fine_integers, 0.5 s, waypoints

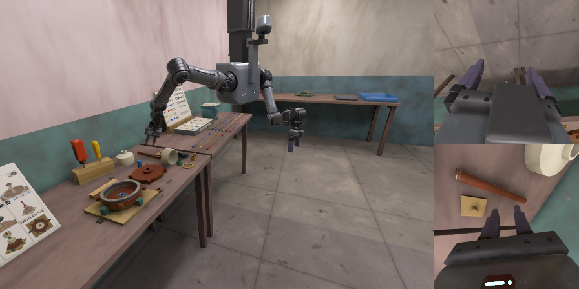R -256 -622 892, -40 -16 -90, -52 -77 37, 33. L 462 -44 873, 0 0 -100, 7 -100 0, 94. Base. Camera 928 -1187 1374, -65 66 -38, 72 70 -3
-25591,-62234,89189,26666,-8915,-4902,3283,46185,-4428,87263,31389,1077,59,9400,0,0,0

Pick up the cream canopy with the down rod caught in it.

-22902,-63018,87355,30555,-1602,-2450,3283,46192,-4427,87267,31389,1077,62,9400,0,0,0
